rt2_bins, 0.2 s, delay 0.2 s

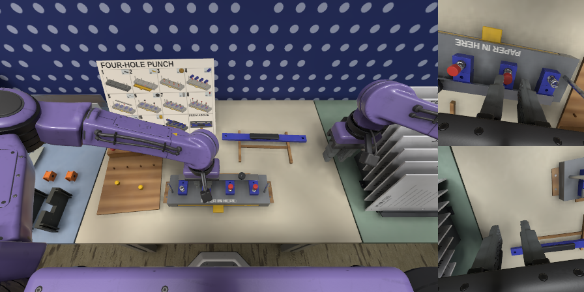R 410 -324 217, 0 0 -100, 0 100 0, 29. L 374 47 108, 1 1 -100, 0 100 1, 23. Base. Head 0 57. Camera 120 -1 718, 54 0 -84, 0 -100 0

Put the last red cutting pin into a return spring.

0 128 128 128 128 128 128 174 145 163 125 128 128 128 191 128 128 128 128 128
